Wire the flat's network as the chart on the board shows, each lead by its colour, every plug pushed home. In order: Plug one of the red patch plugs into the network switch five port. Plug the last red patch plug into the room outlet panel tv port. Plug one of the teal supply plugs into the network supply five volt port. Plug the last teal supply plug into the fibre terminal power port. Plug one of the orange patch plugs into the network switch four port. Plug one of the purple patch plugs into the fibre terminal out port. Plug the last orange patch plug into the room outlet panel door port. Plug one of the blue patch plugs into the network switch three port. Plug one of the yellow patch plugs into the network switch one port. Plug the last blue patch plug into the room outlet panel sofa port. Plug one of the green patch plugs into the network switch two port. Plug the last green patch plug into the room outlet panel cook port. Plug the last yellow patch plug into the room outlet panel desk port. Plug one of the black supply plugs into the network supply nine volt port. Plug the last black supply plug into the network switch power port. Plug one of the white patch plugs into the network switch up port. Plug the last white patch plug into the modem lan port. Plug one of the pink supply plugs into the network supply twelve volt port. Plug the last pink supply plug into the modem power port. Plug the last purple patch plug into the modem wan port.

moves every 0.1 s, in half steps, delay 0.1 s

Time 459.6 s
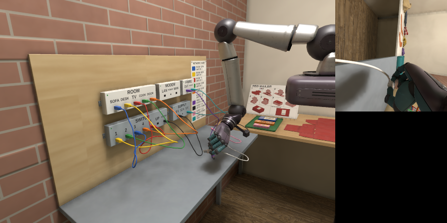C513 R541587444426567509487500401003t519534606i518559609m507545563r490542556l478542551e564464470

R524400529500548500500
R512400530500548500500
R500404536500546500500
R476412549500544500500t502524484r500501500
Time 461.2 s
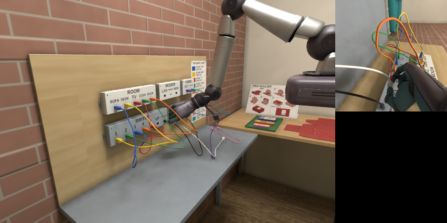C513 R499566474440560552434500425003t518534606i519559609m507545563r490543556l478542551e567447463

R448526519i507473476
R461522517
R472516513
hold
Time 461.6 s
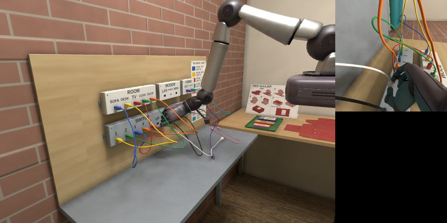C513 R492570476440559553434500425003t519534606i518559609m507545563r490543556l478542551e565452463

R494504504
hold
hold
hold
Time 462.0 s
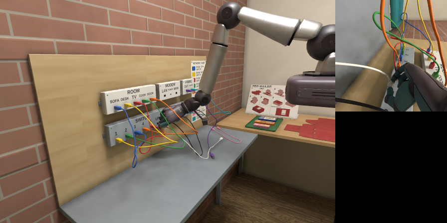C513 R490571477440559553434500425003t519534606i518559609m507545563r490543556l478542551e564454463

hold
hold
hold
hold
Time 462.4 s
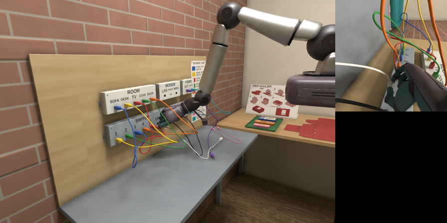C513 R490571477439559553434500425003t519534606i518559609m507545563r490543556l478542551e564454463

hold
hold
hold
R498496508496494503500
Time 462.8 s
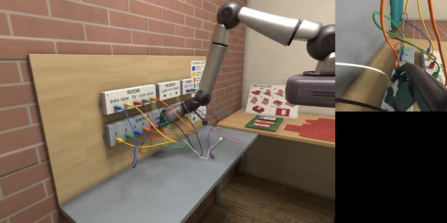C513 R490571477439559553434500425003t519534606i518559609m507545563r490543556l478542551e564454463

R494494517496488505500
R490494520
R492496516
R494498508501498498500t501524485i507472475
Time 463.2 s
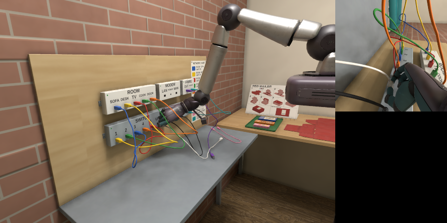C513 R489571479436559549438497422003t519534606i518559609m507545563r490543556l478542551e565455466

R494500504504500495500
R494502499506498492500
R493502497505496489500
R493500497497488488500
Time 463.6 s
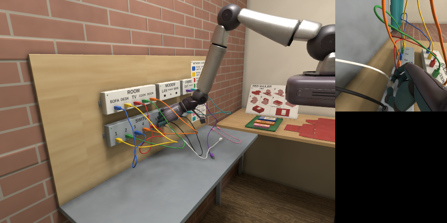C513 R488571480438560550438501421003t518534607i518559609m507545563r490543556l478542551e565455465

R497494501491482487500
R499490506486480489500
R503488508484482492500t502526483i506474477e526500537
R503492508
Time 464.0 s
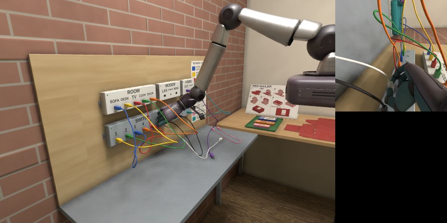C513 R488571480438567541446501416004t518533607i519558608m507545563r490543556l478542551e568454469

R502492505492494498500
hold
hold
hold
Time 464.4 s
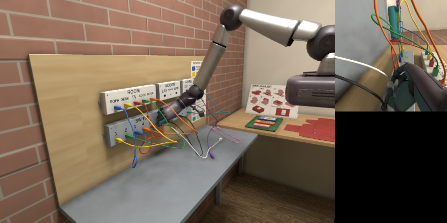C513 R488571480437569537448498415004t518533607i519558608m507545563r490543556l478542551e569454471

hold
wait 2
R498496504498500499500
R495496506499500497500
R492496507
